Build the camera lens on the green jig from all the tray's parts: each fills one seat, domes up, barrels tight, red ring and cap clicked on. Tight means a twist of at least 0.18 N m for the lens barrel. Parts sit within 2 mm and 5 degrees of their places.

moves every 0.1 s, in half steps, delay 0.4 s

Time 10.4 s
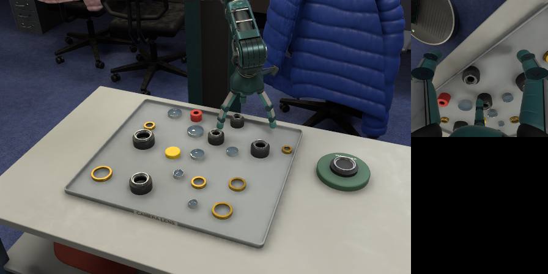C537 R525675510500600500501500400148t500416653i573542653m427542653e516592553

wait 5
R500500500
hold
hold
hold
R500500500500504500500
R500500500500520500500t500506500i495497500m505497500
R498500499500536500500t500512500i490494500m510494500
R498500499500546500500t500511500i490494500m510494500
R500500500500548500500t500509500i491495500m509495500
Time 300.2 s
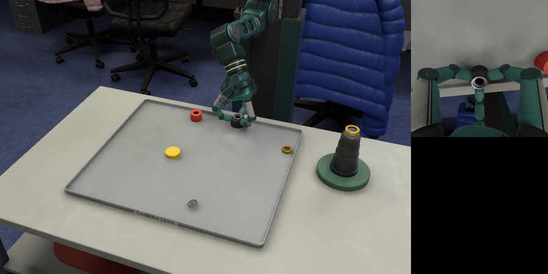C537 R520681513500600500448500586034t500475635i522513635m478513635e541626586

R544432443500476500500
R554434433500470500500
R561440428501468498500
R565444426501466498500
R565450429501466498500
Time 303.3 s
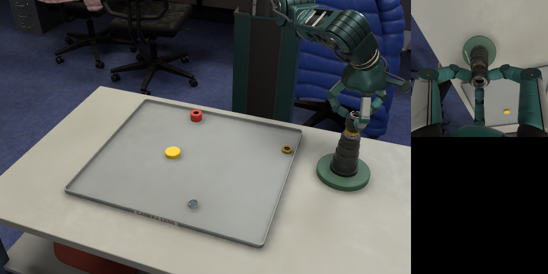C537 R583644458500600500409500459034t500475635i522513636m478513636e552597514

R500516500500506500500
R500508500500540500500
R502504501500576500500
R502504501500594500500
R502504501500598500500
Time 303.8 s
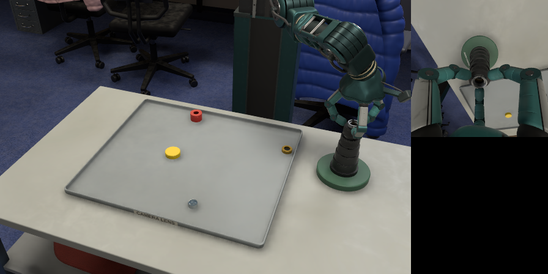C537 R583650458500600500409500459034t500475636i522513636m478512636e551598515

R503504502500600500500
R503504502500598503500t500507496i488493493m511493493
R503504502502598501500t500502499i496497498m504498498
R503504502500592500500t500499500i501500500m499500500
R503504502497560500500m499501500
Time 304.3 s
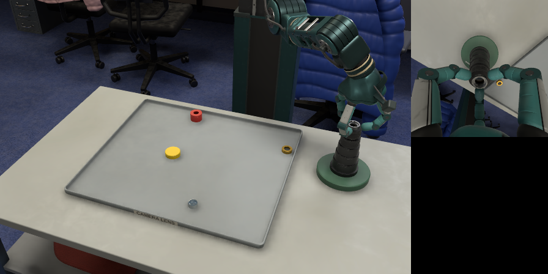C537 R583650458500600500404500527034t500475635i522513636m478512636e550607524

R503504502499524502500t500498500i502501500m498501500
Rt500497500m498501500
Rt500495500i503502500m497502500
hold
Rt500499500
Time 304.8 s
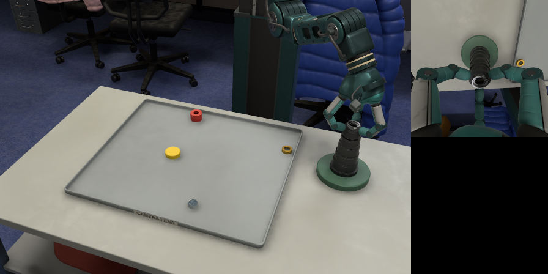C537 R583650458500600500443500582036t500474635i524514636m478513636e552612532

R500500500500492500500t500500501m498501500
R498504499500454500500
R497508498500412500500
R498506496500390500500
R498502496500384497500
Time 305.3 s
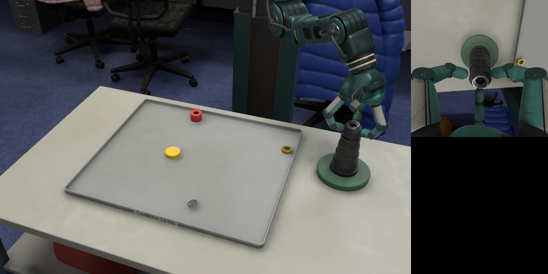C537 R583651459500600500444500583044t500469635i527516636m474515636e552613533

R501500496500384497500
R500500497501386498500t500501500i498499500m502499500
R501498498500386500500t500503500i496498500m504498500
R501498498501400498500t500505500
R501498498501476498500t500505500i496498500m504498500
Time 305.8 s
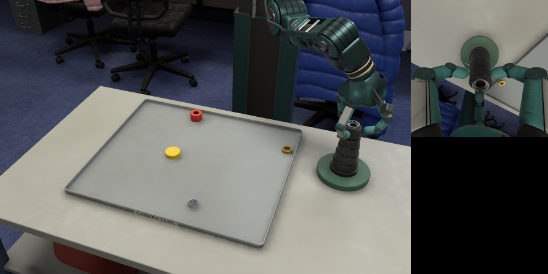C537 R583652458499600500403499524045t500469636i527516636m473516636e550608525

R500498500500560500500t500501500i499499499m502499499
R499500502499606502500t500502498i495497497m507496496
R500500503500616500500t500506496i491495494m511494493
R500500503500616500500t500508495i489494493m512493492
R503498502500616500500t500505497i493496496m509495495
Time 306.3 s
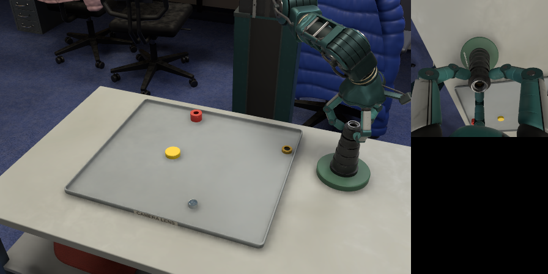C537 R583652458500600500411500455037t500474636i523513636m475514637e552595513

R503498502499616502500t500501499i498499499m502499499
R503498502497600500500t500499501i501501501m499501501
R503498502497524500500t500498501i502501501m498501501
R502500501499440502500t500497500i502501500m498501500
R498502499500394500500t500497500i501501499m497502500
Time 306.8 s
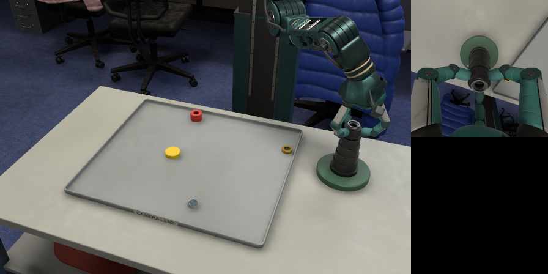C537 R583652458500600501410499544034t500474635i522512635m477513636e550609527

R500500497500384500500
R501500496500384500500
R500498497501384498500t500504501i499499501m503498500
R501498498501384498500t500502501i497498501m504498500
R501498498501400498500t500504501m504498500
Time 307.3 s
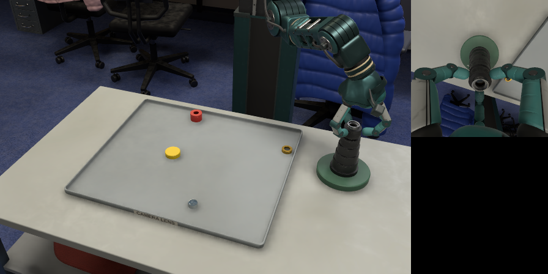C537 R583652459500600500406500535042t500471635i525514635m474515636e550610528

R501500498500478500500t500500499i499500500m501499499
R500500500500562500500t500503498i496498498m505497497
R499500502500606500500t500506496i492495495m510494494
R500498503500616500500t500509496i489494493m513492492
R500498503500616500500
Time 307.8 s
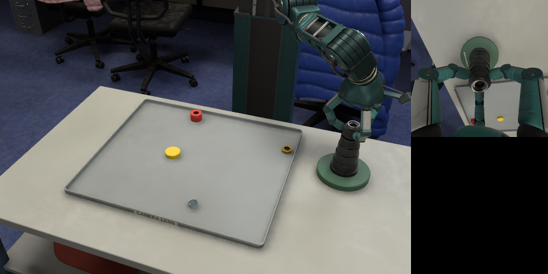C537 R583652458500600500417500445037t500473637i523513636m476514637e552595513

R503498502497616500500t500507498i492495496m510494495
R503498502499616502500t500502499i497498499m503498499
R503498502499602502500t500499500i501500500m499500500
R503498502497524500500t500498500m499501500
R502500501497440500500t500498499i501501499m498501499
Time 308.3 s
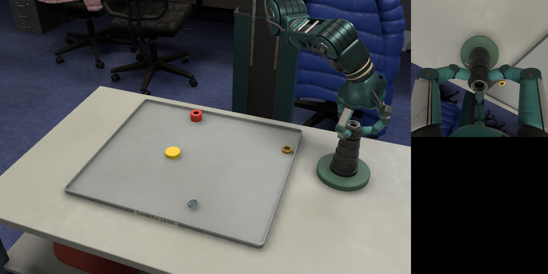C537 R583652458500600501406500534034t500475635i521512635m477513636e550607525

R500500500499394502500t500497500i501501499m497502500
R500500497500384500500
R501500496500382500500
R501500496500384500500t500504501i501501501m502499500
R501498498500386500500m504498500
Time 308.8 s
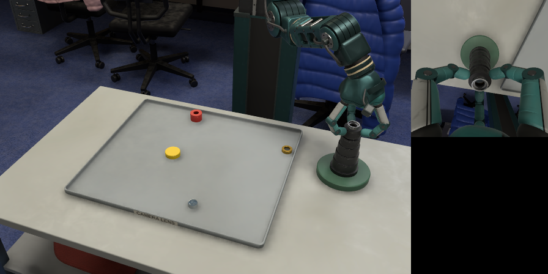C537 R583652459500600500422500562039t500472636i524514636m476514636e551611530

R501498498501400498500
R500498500501476498500t500500499i499499500m501499500
R498500499500560500500t500503498i494496497m505497497
R497500500500608500500t500506496i489493494m511494493
R499498502500616500500t500509495i488493493m513493492
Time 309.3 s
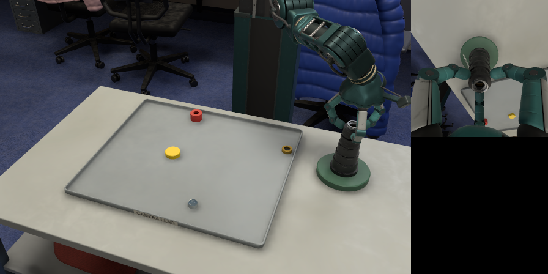C537 R583652458500600500411499455039t500474637i526515636m475514637e552599516

R502498501500618500500i491495495
R502498501499616502500t500507497i492496496m509495495
R502498504499616502500t500502499i497498499m503498499
R502498504497600500500t500499500i501500500m499500500
R503498502497524500500t500498500i501501500m499501500
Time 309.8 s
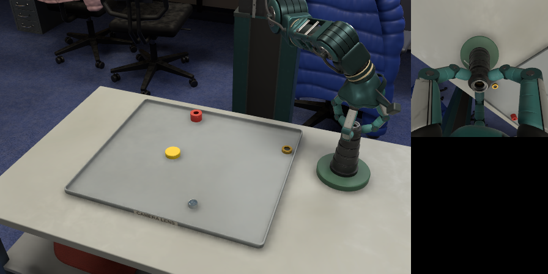C537 R583652458500600501401500515034t500475635i522513634m477513636e550605522

R502500501499440502500t500498500i502501500m498501500
R500500500499394502500t500497500i501501499m497501500
R500500497500384500500
R501500496501384498500t500499500
R501500496501384498500t500504500i501501501m502499500
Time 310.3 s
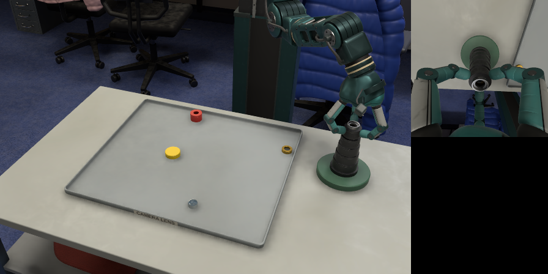C537 R583652458500600500428500569038t500473636i524514635m476514636e551612532

R500498497500384500500i502501502m504498500
R500498500500400500500t500504501
R500498500500476500500t500500499i498499500m502499499
R498500499500562500500t500503498i492496497m507496496
R498500499500608500500t500507495i488493493m512493492
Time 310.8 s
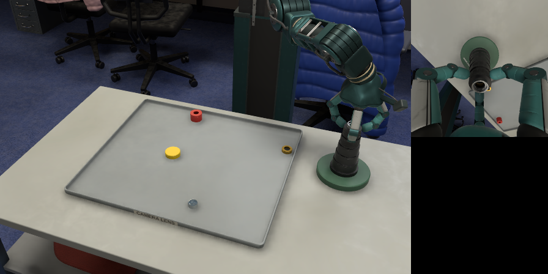C537 R583652458500600500401500483041t500472636i525515635m474515636e551602519

R500500500500616500500t500508496i489494494
R502498501500616500500t500509496i490494495m512493493
R500498503500616500500t500507497i493496496m509495495
R502498504499616502500t500502499i497498499m503498499
R502498504499608502500t500499500i501500500m499500500
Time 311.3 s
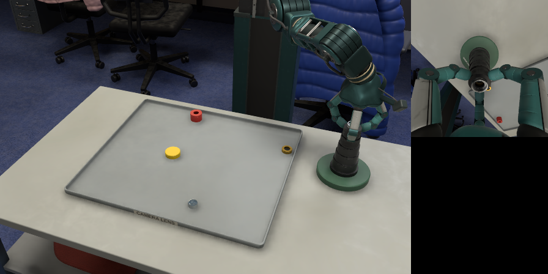C537 R583652458499600501400499494035t500475635i522513634m477513635e551602519

R503498502497568500500t500498500m499501500
R502500501497528500500t500498499i501501499m498501499
Rt500497500i501501499m498501500
Rt500498500m498501500
hold
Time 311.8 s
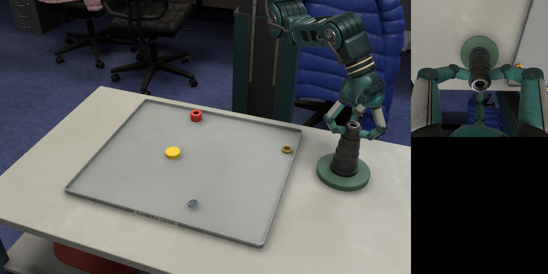C537 R583652458500600501440500580037t500474636i524514635m477514636e552612532

hold
R500500503
hold
R499502502
hold
hold
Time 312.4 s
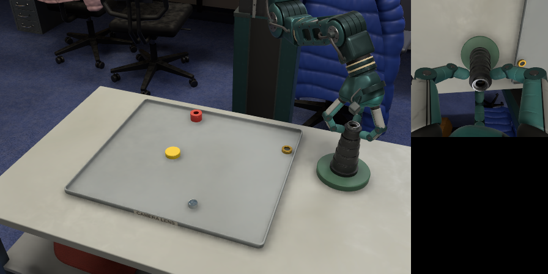C537 R583652458500600500444500583042t500471636i525515634m474515636e552613533

hold
R500500500502454501500t500499500i500500501
R500500500502408501500i501501501m499501500
R500498497501386498500t500498500
R500498497501384498500t500499501
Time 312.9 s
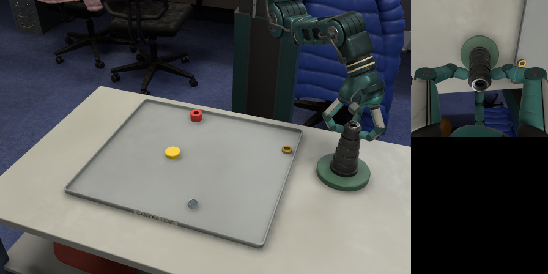C537 R583652459500600500444500583042t500471636i525515634m474515636e552613533

R498498496501384498500
R500500497501384498500t500503501i499499501m502499501
R501500498501384498500t500506500i497498501m504498500
R501498498501400498500m504498500
R501498498501478498500i496498500m504498500
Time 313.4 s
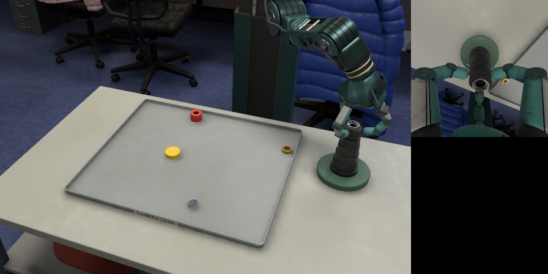C537 R583652459499600500403499525044t500470636i526515635m473515636e550608525

R500498500500562500500t500500499i498499499m503498499
R499500502500606500500t500504497i494496496m508495495
R499500502498616499500t500507495i490494493m512493492
R500500503498618499500t500508495i489494493m512493492
R503498502499618502500t500506497i492496496m509495495
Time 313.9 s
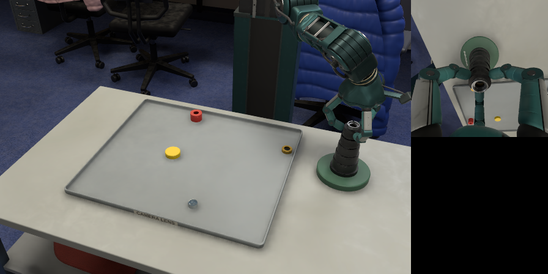C537 R583652458499600500417500445038t500474637i524514636m476514636e552596513

R502498504499616502500t500502499i498499499m503498499
R502498504497600500500t500499501i501500501m499500501
R502498501497524500500t500498500i502501500m498501500
R502498501500440500500t500498500i502501500m498501500
R500500500500394500500t500498500i502501500m497502500
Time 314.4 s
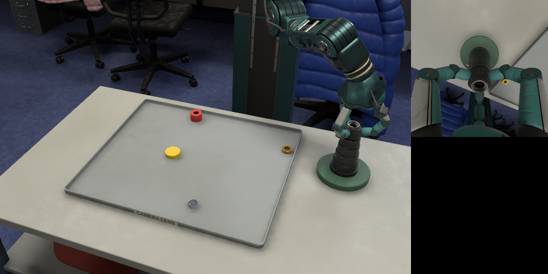C537 R583653458500600501410499544034t500475635i522513635m477513635e550610528

R500500497498386499500t500498500
R501500496498384499500i501500499
R501498496500384500500t500504500i501500500m502499500
R501498498500384500500m504498501
R501498498501400498500m504498500
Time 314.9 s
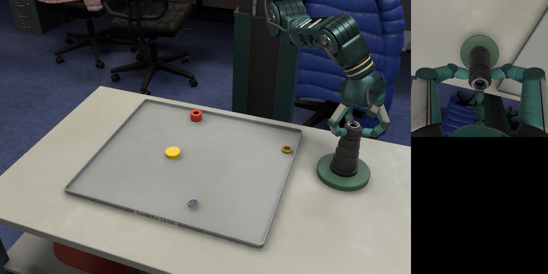C537 R583652459499600501410499544041t500472636i525515636m475514636e550610528

R500500500501478498500t500499500i499499500m501499499
R498500499500562500500t500502498i494497497m505497496
R497500500500606500500t500506496i489494495m511494493
R500498503500616500500t500509496i488493494m512493493
R502498501500616500500t500508496i491495496
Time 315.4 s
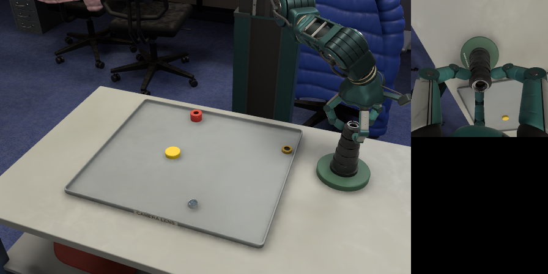C537 R583652458500600500415500448039t500474636i526515636m476514637e552596513

R502498501499616502500t500507497i493496497m509495496
R502498504499616502500t500502499i498499499m503498499
R502498504497600500500t500499500i501500500m499500500
R502498501498524499500t500498500
R502500501499440502500t500498499i501501499m498501499
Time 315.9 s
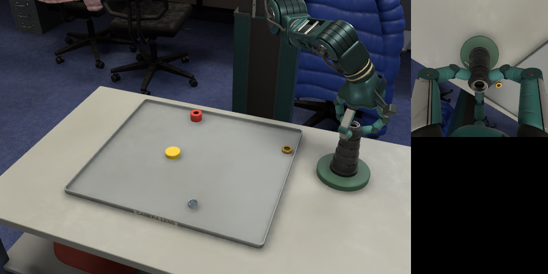C537 R583653458500600501401500515034t500475635i522513634m478513635e550608525

R500500500499394502500t500498499i501501499m498501499
R500500497500384500500t500498500m498501500
R500500497501384498500t500499500
R500500497500384500500t500503501i502501502m501499501
R501500498500384500500t500504501m503498501
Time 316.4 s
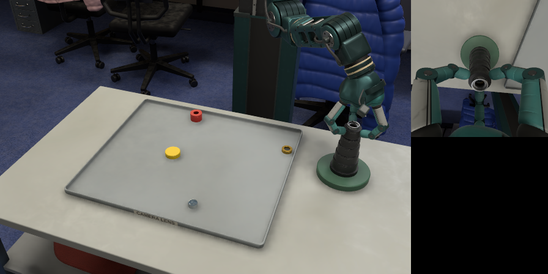C537 R583652459500600500422500562038t500472636i524514635m477514636e551611530

R501498498501400498500t500504501
R501498498501478498500t500501499i497498499m502499498
R498500499500562500500t500504497i492495496m507496495
R499500502500606500500t500507495i487493493m512493492
R500498503500616500500i491495495m511494494
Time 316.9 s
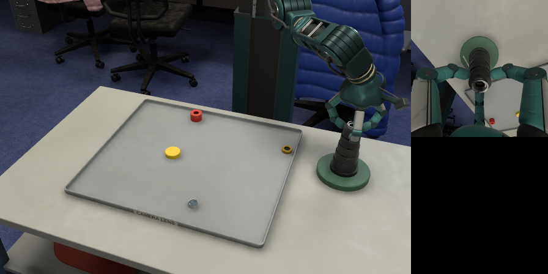C537 R583653458499600500407499463040t500473636i526515636m476514636e551599516

R502498501499616502500i491495495
R500498503499616502500t500505498i493496497m508496496
R500498503497616500500t500502499i498499499m503498499
R500498503497602500500t500499500i501500500m499500500
R500498503497524500500t500498500
